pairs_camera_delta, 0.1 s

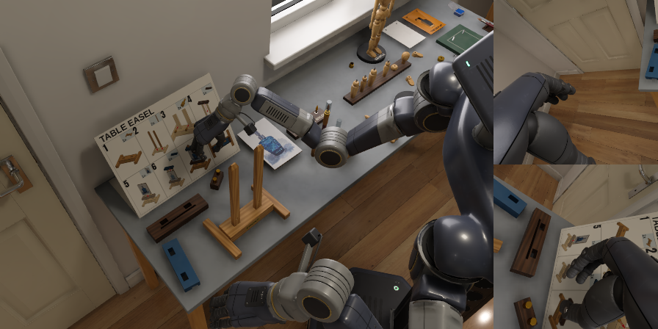R -110 -39 1366, -3 53 85, -90 35 -25, 29, tips 15 25 124, 24 69 126, 6 69 125, -10 40 66, -22 39 60. L 6 273 846, 0 60 80, 98 17 -13, 96, tips 15 12 123, 21 -106 124, 4 -106 125, -13 -107 122, -28 -104 102. Base. Camera 1268, 0 -60 -80

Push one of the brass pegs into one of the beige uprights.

R: position x=+2 y=+27 z=+43 rotation rx=-2.0 ry=+0.8 rz=+0.1 grip=-1 thumb thumb_x=+0 thumb_y=+0 thumb_z=+0 index index_x=+0 index_y=+0 index_z=+0 middle middle_x=+0 middle_y=+0 middle_z=+0 ring ring_x=+0 ring_y=+1 ring_z=+0 little little_x=+1 little_y=+0 little_z=+0 | L: position x=+0 y=+0 z=+0 rotation rx=+0.0 ry=-0.1 rz=+0.0 | base forward=+0 left=+0 turn_left=+0.0
